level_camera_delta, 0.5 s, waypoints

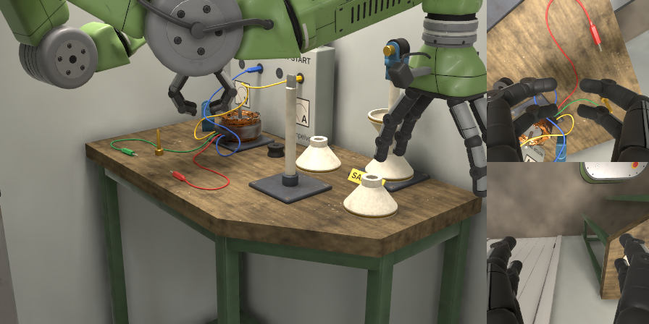R 234 277 741, 0 100 0, -60 0 80, 126, tips 18 -74 147, 18 74 147, -18 74 147, -18 -74 147. L -84 342 1219, 0 100 1, -100 0 -8, 24, tips 18 20 131, 18 -20 130, -18 -20 131, -18 20 131. Base. Camera 451, 0 34 94, 100 1 0

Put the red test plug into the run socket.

R500500500 L470581405499441499499t500501500i500500500m500500500r500500500
